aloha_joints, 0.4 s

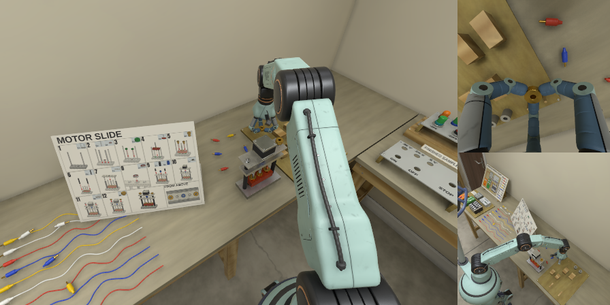R joints 31 53 59 4 61 -62, 547 -334 65, 0 0 -100, 87 50 -1, 19, tips 0 -19 131, 15 8 131, -14 8 132. Torso joints 278. Base. Camera 39 166 697, 56 -37 -74, -55 -84 0
[0.533, 0.922, 1.037, 0.072, 1.069, -1.087, 0.14, 0.000, -0.019, 0.131, 0.015, 0.008, 0.131, -0.014, 0.008, 0.132, 0.278, 0.000, 0.000, 0.000]

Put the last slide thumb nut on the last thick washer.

[0.481, 0.686, 1.263, 0.065, 1.079, -1.031, 0.03, 0.000, -0.011, 0.126, 0.003, 0.002, 0.123, -0.002, 0.002, 0.123, 0.278, 0.000, 0.000, 0.000]
